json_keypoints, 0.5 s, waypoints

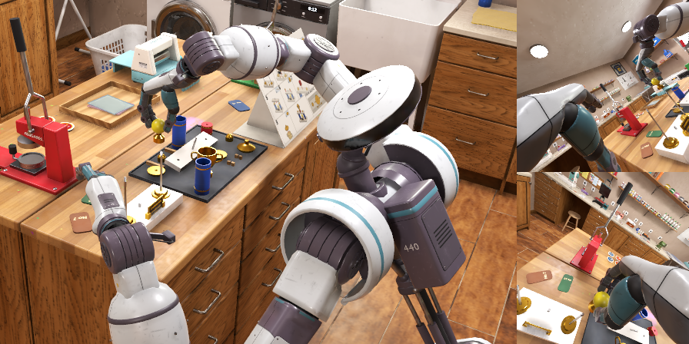R 712 65 240, 0 0 -100, 100 6 0, 30, tips 22 33 153, 33 85 154, 8 83 154. L 565 431 223, 69 -31 -66, -60 28 -75, 119, tips 21 14 152, 30 -130 154, 6 -130 154. Base. Camera -403 1302 1081, 47 -73 -51, -81 -58 8
{"right": {"points": [711.5, 65.5, 359.6, 687.2, 63.6, 239.5, 736.9, 66.6, 239.7], "thumb": [21.7, 33.5, 152.7], "index": [33.3, 84.5, 154.0], "middle": [8.3, 82.8, 154.0]}, "left": {"points": [482.7, 467.6, 301.6, 523.6, 449.7, 170.3, 606.6, 411.4, 275.1], "thumb": [21.3, 13.5, 151.9], "index": [29.9, -129.6, 153.6], "middle": [5.8, -130.1, 154.5]}, "base": [0.0, 0.0, 0.000]}

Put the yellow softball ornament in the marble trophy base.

{"right": {"points": [693.9, 150.7, 307.6, 677.9, 148.2, 187.4, 712.4, 153.3, 187.7], "thumb": [21.7, 49.4, 148.7], "index": [32.3, 76.1, 152.1], "middle": [8.3, 75.8, 152.0]}, "left": {"points": [482.8, 467.5, 301.4, 523.8, 449.4, 170.1, 606.7, 411.2, 274.9]}, "base": [0.0, -0.1, 0.000]}
